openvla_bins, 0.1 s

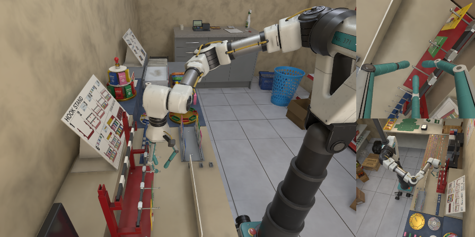R -71 182 790, -2 84 55, -99 3 -9, 31, tips 0 -22 199, 19 11 200, -19 11 200. Base. Camera 760, 0 -83 -55

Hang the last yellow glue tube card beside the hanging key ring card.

135 118 144 127 129 130 45 128 128 128 128 128 128 128 128 128 128 128 128
